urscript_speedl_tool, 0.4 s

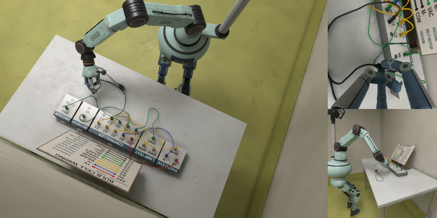R -224 1442 552, 16 69 -70, -86 -25 -44, 18, tips 0 29 101, 8 1 142, -14 5 144. Base. Camera 1531, 11 95 30, 99 -11 0

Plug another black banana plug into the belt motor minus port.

speedl(in_tool([0.013, 0.004, -0.013, -0.11, 0.09, 0.72]), a=5)
rq_move(250)
set_thumb([0.000, 0.000, 0.000])
set_index([0.000, 0.000, 0.000])
set_middle([0.000, 0.000, 0.000])
set_base([0.000, 0.000, 0.000])
